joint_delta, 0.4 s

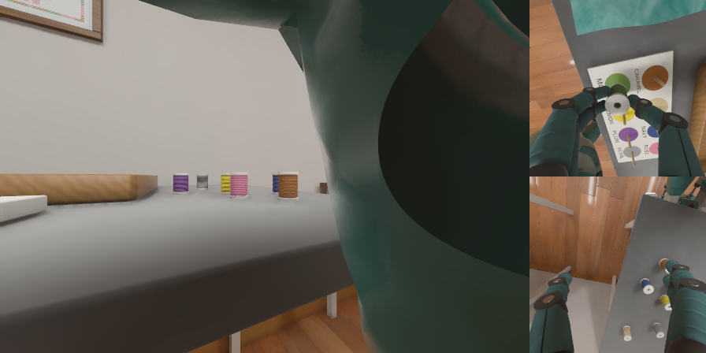R joints -63 88 136 117 -53 115 122, 280 -423 167, 0 0 -100, 0 100 0, 126, tips 0 -75 146, 12 74 147, -12 74 147. L joints 131 96 -63 127 -61 102 35, 397 257 83, 0 0 -100, 86 -51 0, 23, tips 0 22 145, 12 -18 146, -12 -20 147. Torso joints 239. Base. Head -43 0. Camera 150 -61 37, 74 -68 0, -68 -74 0

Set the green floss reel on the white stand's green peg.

L486504496511489485499485t500490497i500507498m500509497
